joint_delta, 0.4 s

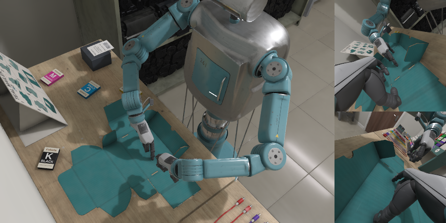R joints 62 15 -70 79 71 -59 -25, 482 36 13, 0 -1 -100, 19 98 -1, 71, tips 15 -10 122, 15 107 123, 6 43 74. L joints 55 41 -45 83 92 -77 -61, 509 204 72, 4 -6 -100, -8 100 -6, 26, tips 17 -18 106, 17 -75 107, 6 -43 74. Torso joints 347. Base. Camera 919 648 1169, -42 -48 -77, -79 61 5

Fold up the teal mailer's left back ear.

R486504499495502514487485t502502500i500496501m500500500 L532392503254475553296500t500500500i500500500m500500500 B500500500
